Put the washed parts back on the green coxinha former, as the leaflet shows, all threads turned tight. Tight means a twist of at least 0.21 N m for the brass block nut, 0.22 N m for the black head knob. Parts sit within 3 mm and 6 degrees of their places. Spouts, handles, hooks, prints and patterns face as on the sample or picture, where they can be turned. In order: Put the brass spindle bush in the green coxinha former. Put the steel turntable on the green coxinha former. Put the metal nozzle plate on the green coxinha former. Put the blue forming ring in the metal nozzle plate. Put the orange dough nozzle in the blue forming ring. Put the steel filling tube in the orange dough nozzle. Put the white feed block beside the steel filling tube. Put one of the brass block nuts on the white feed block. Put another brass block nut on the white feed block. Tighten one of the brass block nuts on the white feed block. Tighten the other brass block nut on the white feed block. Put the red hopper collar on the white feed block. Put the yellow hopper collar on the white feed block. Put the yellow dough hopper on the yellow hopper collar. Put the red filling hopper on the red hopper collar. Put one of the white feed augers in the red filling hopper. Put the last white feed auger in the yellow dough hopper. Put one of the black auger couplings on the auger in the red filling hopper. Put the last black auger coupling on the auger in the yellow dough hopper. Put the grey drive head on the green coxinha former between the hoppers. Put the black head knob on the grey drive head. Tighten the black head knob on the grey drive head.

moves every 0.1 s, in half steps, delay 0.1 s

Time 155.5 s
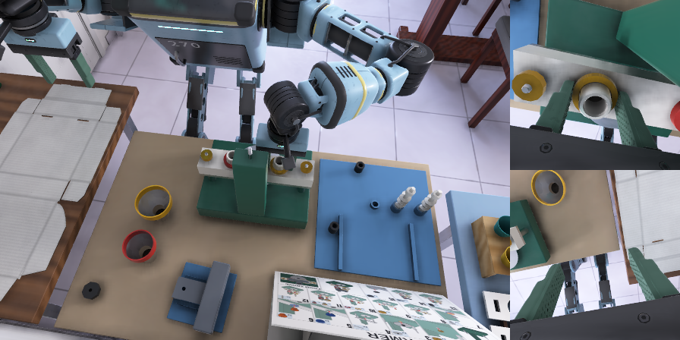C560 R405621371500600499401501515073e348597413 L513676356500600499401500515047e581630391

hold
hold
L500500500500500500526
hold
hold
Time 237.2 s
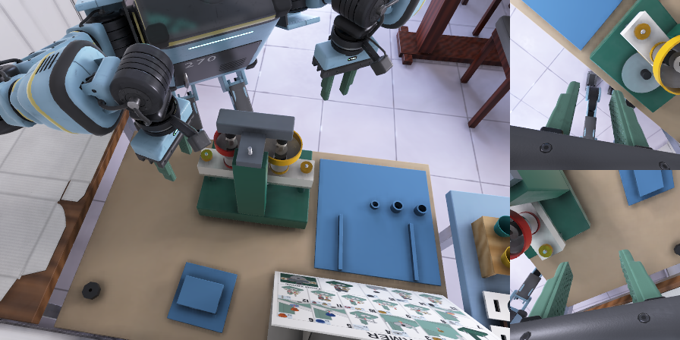C560 R459637330501600499460500408054e390606348 L541635377500600500406500466035e592600431

R426560451500516500500
R427564453501516502500
R430566453500516500500
R430568455500518500500
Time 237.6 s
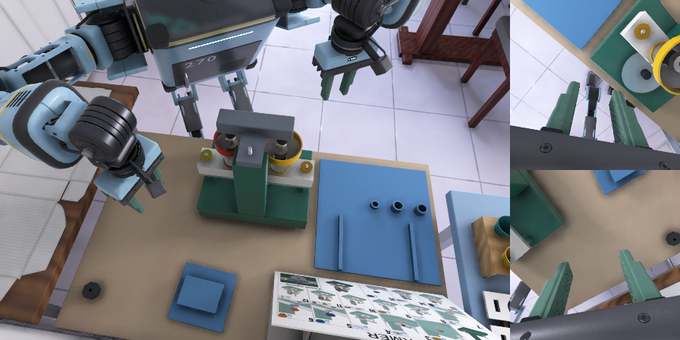C560 R443650320501600500450500413054e376614350 L541635377500600501406500466035e592600431

R431570457498518501500e454528519
R433570456498516501500
R433570456500516500500
R434574458500516500500
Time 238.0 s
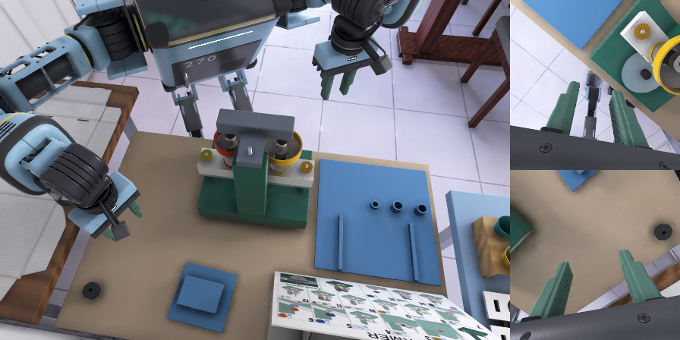C560 R428666310501600499440500420054e366621354 L541635377500600500406500466035e592600431

R434574458500516500500
R434574458498516501500
R436574457498516501500
R437574459500516500500
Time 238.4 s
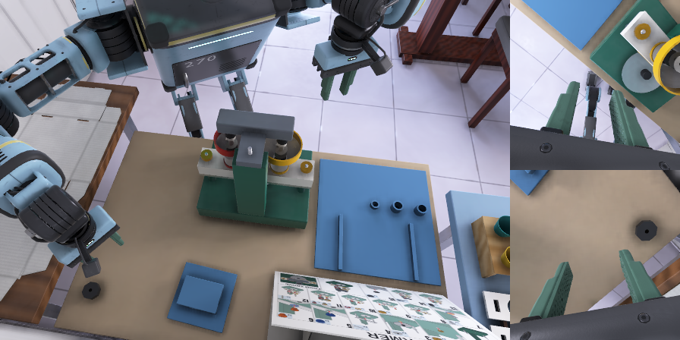C560 R414682301500600499430499428054e361628357 L541635377500600501406500466035e592600431

R437574459500516500500e492520506
R439574460498516501500e498518501
R443574463498516501500e505520496
R455566470500514500500
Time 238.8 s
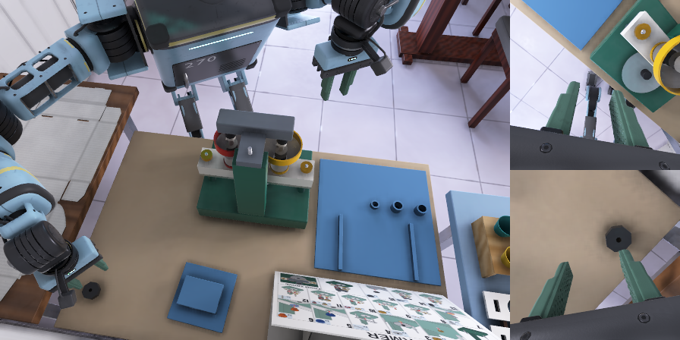C560 R400698293500600499423499437054e359633357 L541635377500600501406500466035e592600431

R467558478500510500500
R483536488498506501500
R493514494
hold
